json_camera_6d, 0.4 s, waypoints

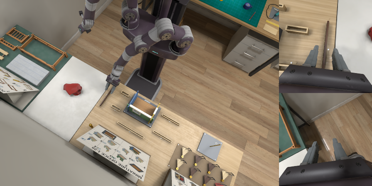R -441 -498 1362, -43 -6 90, 74 -59 32, 43. L -236 -21 1350, -39 76 51, -84 -52 13, 42. Base. Camera 1329, 9 -37 -92
{"right": {"position": [-0.441, -0.498, 1.362], "rotation": [-0.512, -0.803, -0.304, 0.741, -0.593, 0.316], "gripper": 0.043}, "left": {"position": [-0.236, -0.021, 1.350], "rotation": [-0.367, 0.381, -0.848, -0.844, -0.521, 0.131], "gripper": 0.042}, "base": [0.000, 0.000, 0.000]}

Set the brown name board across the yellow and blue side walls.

{"right": {"position": [-0.440, -0.498, 1.362], "rotation": [-0.512, -0.803, -0.305, 0.741, -0.593, 0.316], "gripper": 0.044}, "left": {"position": [-0.236, -0.022, 1.353], "rotation": [-0.326, 0.376, -0.867, -0.864, -0.491, 0.112], "gripper": 0.042}, "base": [0.000, 0.000, 0.000]}
